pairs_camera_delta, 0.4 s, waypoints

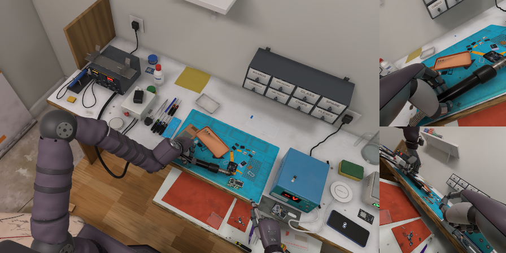R 255 365 1121, -8 -3 100, -1 -100 -3, 0, tips 35 89 106, 29 118 140, 6 32 67, -9 29 61, -21 30 56. L -6 137 1250, 9 59 80, -37 77 -52, 24, tips 16 -22 139, 22 -61 141, 4 -61 141, -12 -61 136, -28 -57 121. Camera 1932, 6 -54 -84

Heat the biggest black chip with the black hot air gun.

R: position x=+0 y=+0 z=+0 thumb thumb_x=+0 thumb_y=+0 thumb_z=+0 middle middle_x=+0 middle_y=+0 middle_z=+0 ring ring_x=+0 ring_y=+0 ring_z=+0 little little_x=+0 little_y=+0 little_z=+1 | L: position x=+36 y=-40 z=-89 rotation rx=+9.3 ry=-19.8 rz=+13.4 grip=-15 thumb thumb_x=+2 thumb_y=-29 thumb_z=-9 index index_x=-1 index_y=+17 index_z=-6 middle middle_x=+0 middle_y=+8 middle_z=-3 ring ring_x=+0 ring_y=+3 ring_z=-1 little little_x=+0 little_y=+0 little_z=+0
